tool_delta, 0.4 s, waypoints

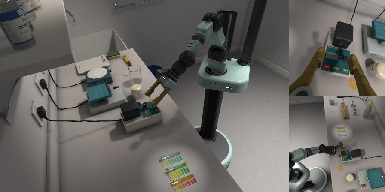R -27 572 662, -72 64 -27, -35 0 94, 58. Camera 704, -7 64 76, 99 11 0

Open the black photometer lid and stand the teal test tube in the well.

R497511543500500500448
